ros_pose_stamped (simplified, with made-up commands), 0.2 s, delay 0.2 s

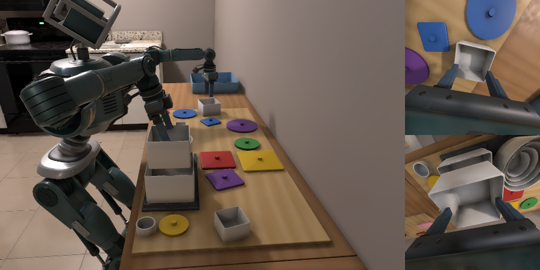R 360 -183 240, 29 6 -96, -15 99 1, 100. L 405 600 132, 0 -1 -100, -42 91 0, 63. Base. Camera 570 -1016 625, -11 90 -42, 99 12 0
right_pose: {position: {x: 0.3597, y: -0.1825, z: 0.2395}, orientation: {x: -0.075, y: 0.986, z: 0.017, w: 0.149}}
right_gripper: {position: 0.1005}
left_pose: {position: {x: 0.4054, y: 0.5998, z: 0.1316}, orientation: {x: 0.213, y: -0.977, z: 0.002, w: 0.003}}
left_gripper: {position: 0.0633}
base: {forward: 0.0000, left: 0.0000, turn_left: 0.000}

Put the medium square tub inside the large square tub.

right_pose: {position: {x: 0.3596, y: -0.1825, z: 0.2401}, orientation: {x: -0.075, y: 0.986, z: 0.017, w: 0.149}}
right_gripper: {position: 0.1036}
left_pose: {position: {x: 0.4070, y: 0.6013, z: 0.1286}, orientation: {x: 0.214, y: -0.977, z: 0.000, w: 0.001}}
base: {forward: -0.0001, left: 0.0000, turn_left: 0.000}
